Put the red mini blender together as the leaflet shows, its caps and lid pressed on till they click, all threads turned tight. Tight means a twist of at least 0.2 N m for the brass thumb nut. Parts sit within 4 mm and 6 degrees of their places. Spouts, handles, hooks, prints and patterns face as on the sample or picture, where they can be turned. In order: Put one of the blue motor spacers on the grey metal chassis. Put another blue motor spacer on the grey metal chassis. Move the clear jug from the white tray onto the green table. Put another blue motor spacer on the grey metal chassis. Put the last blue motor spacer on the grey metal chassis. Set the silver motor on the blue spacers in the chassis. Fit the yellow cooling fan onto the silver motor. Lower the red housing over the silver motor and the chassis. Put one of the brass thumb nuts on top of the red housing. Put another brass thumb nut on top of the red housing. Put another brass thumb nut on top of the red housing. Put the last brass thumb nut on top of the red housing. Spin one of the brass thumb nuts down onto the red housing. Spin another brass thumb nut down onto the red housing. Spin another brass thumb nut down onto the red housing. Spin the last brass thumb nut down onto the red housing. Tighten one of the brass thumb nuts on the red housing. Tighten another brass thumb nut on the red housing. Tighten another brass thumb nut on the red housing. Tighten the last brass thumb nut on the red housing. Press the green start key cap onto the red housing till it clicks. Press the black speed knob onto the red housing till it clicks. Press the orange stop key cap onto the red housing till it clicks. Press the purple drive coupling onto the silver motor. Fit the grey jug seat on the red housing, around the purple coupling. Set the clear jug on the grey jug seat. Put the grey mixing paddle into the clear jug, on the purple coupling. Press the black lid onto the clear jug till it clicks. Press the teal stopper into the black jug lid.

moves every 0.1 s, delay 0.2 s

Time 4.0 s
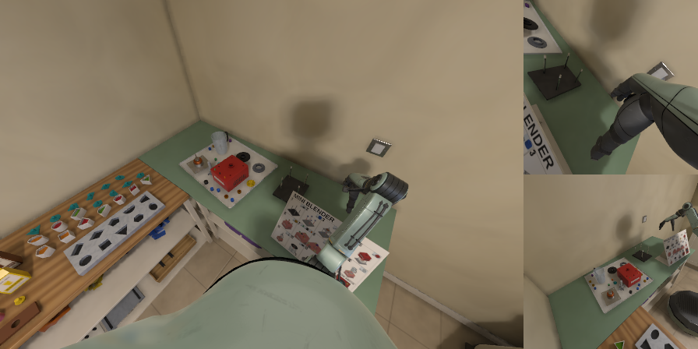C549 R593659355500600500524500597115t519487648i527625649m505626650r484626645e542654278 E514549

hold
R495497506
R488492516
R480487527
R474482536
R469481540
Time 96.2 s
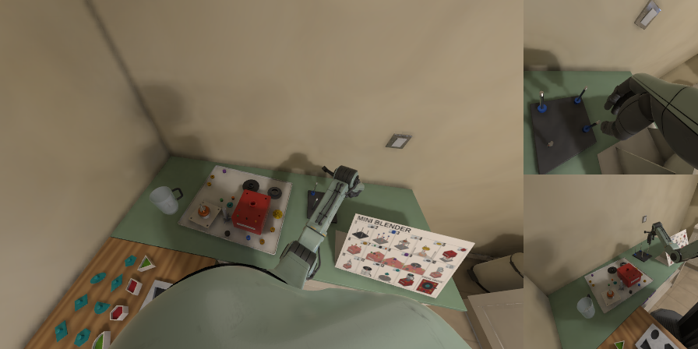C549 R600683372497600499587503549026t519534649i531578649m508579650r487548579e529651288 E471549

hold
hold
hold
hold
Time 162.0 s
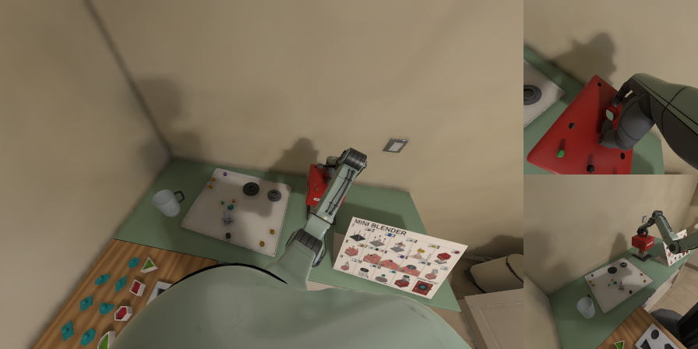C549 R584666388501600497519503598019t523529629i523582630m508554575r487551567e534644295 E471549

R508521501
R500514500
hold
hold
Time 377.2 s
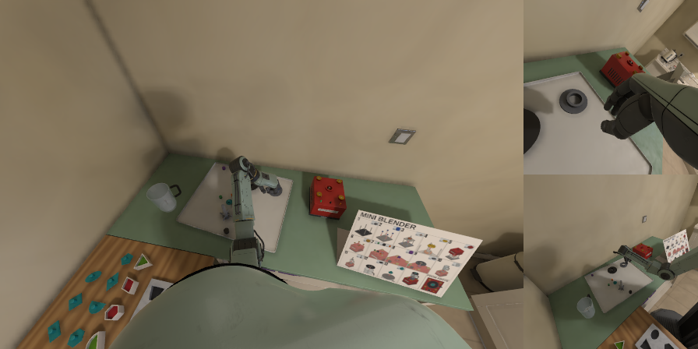C549 R506692386504600501599496512022t520536649i531577650m508576650r486548579e487654294 E471549

R448510507500491501500
R448510506500491501500
R449510506501491500500
R448510507501491500500
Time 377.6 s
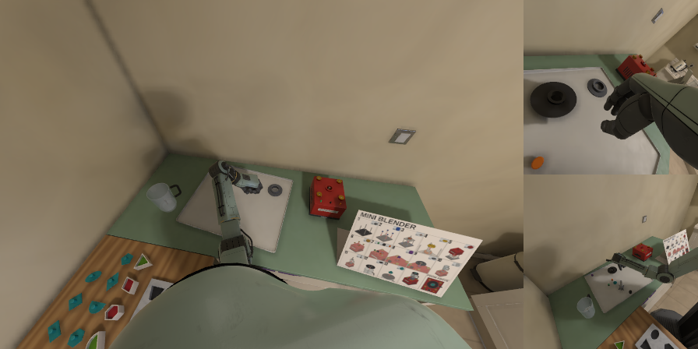C549 R483697389504600501597496526022t520536649i531577650m508576650r486548579e478652295 E471549

R448511507500491500500
R448510507500491500500
R449510506500491501500
R452511505501492501500
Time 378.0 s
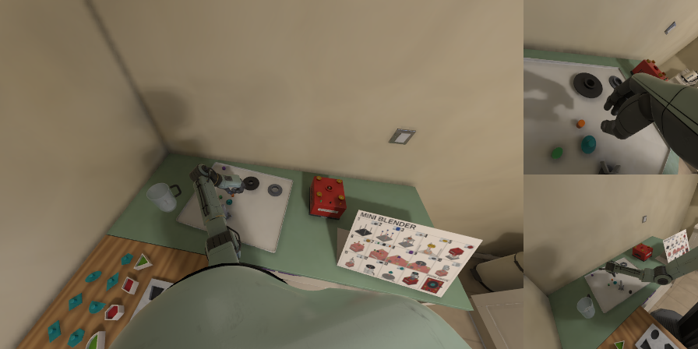C549 R460702392505600502592495539022t520536649i531577650m508576650r486548579e468648297 E471549

R465514504501494501500
R481516502500496501500
R493511501
hold
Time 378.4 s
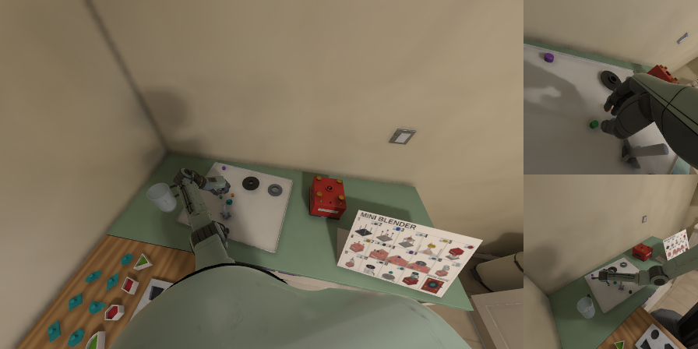C549 R440707394505600503587494549022t520536649i531577650m508576650r486548579e458641301 E471549

hold
hold
R501507500
R501514501501500499500
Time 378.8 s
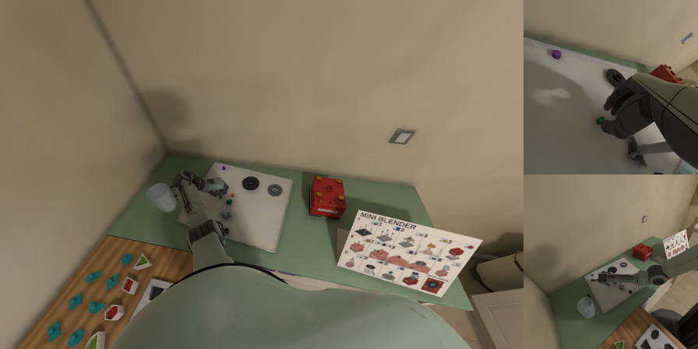C549 R438710394504600503586495550022t520536649i531577650m508576650r486548579e457640302 E471549

R501516501
R500513500500500500500
R501511499
R500509500
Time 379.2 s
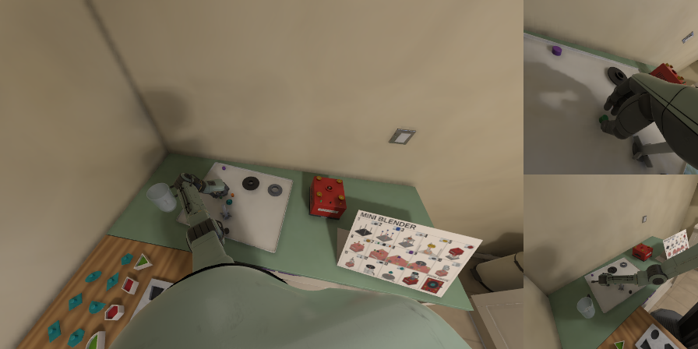C549 R438715394505600503586494550022t520536649i531577650m508576650r486548579e456639303 E471549

R500505500
hold
hold
Rt500503500i500499500m500498500
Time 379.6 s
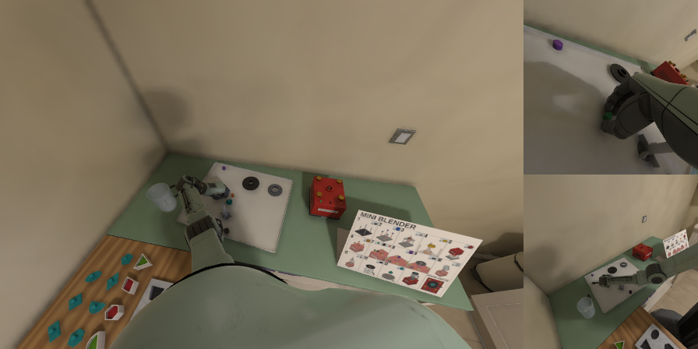C549 R439718394505600503586494550022t520536649i531577650m508576650r486548579e455637304 E471549

Rt500506500i500496500m500495500
hold
Rt500505500i500496500m500495500
Rt500505500i500496500m500495500
Rt499500500i500496500m500495500
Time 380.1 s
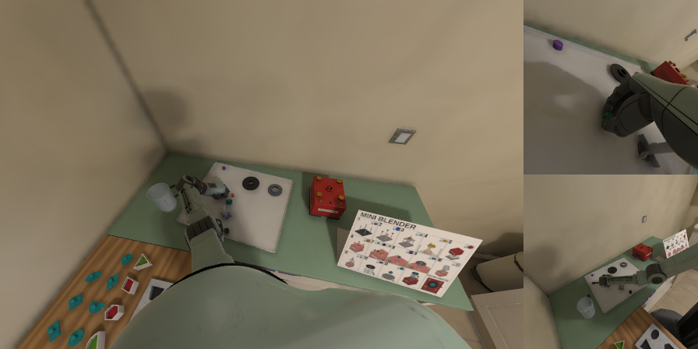C549 R439718394505600503586494550014t520540649i531574650m508572650r486548579e455637304 E471549

Rt500502499i499500500m500499499
Rt500507497i499499499m500498498r500500499
Rt501512496i499498499m500497498r500500496
Rt501513496i499495498m500495497
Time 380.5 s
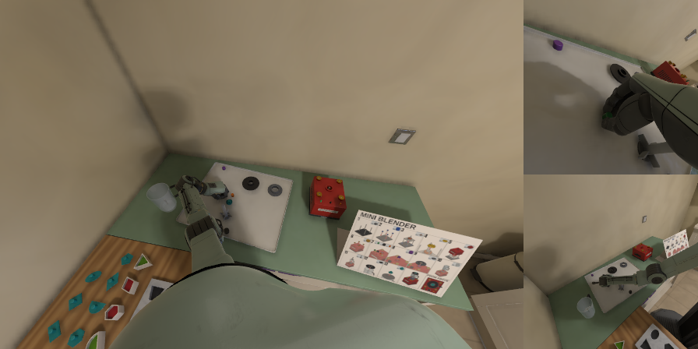C549 R439718394505600503586494550011t520541649i531571650m508570650r486548579e455637304 E471549

Rt500511497m500494498r500500496
Ri499494498r500500497
R500499500r500500497
R500494500r500501497
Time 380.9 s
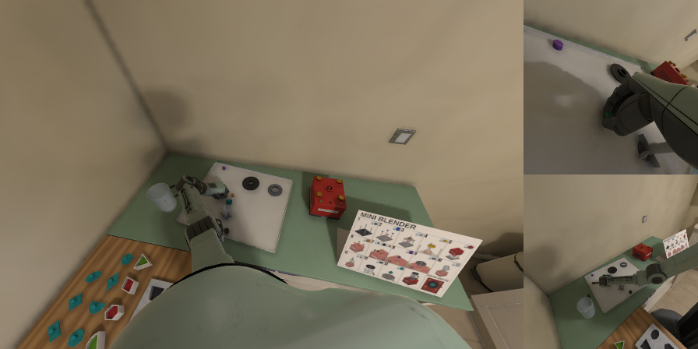C549 R439719394505600503586494550008t520544648i531572650m508570649r486549575e455637304 E471549

R500489500
R500484500r500501497
R500482499
R500489499r500501497
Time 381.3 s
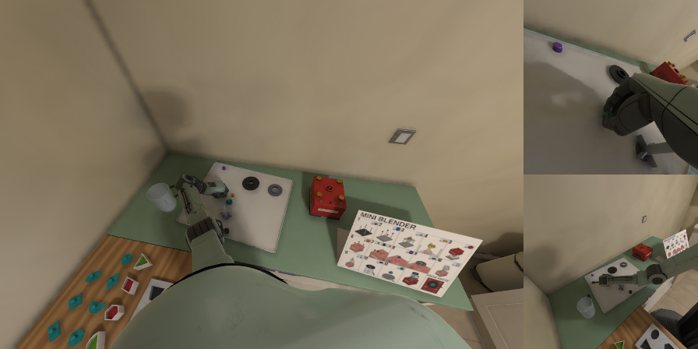C549 R439716394505600503586494550008t520543648i531572649m508570650r486549571e456638303 E471549

R500496500
hold
hold
R513497498
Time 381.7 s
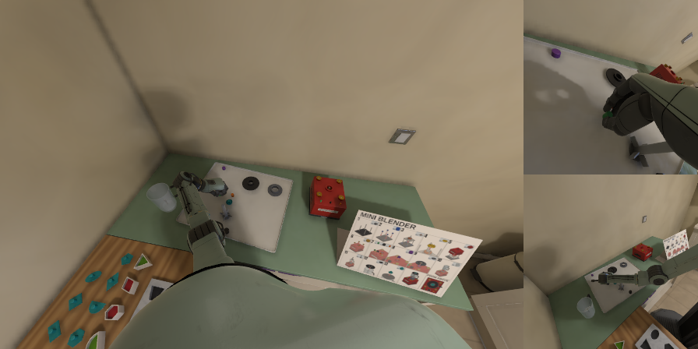C549 R438711394505600503586494550008t520543648i531572649m508570650r486551568e457640302 E471549

R527493495500501500500
R539491492500502500500
R547489492500502500500
R551488491500502500500
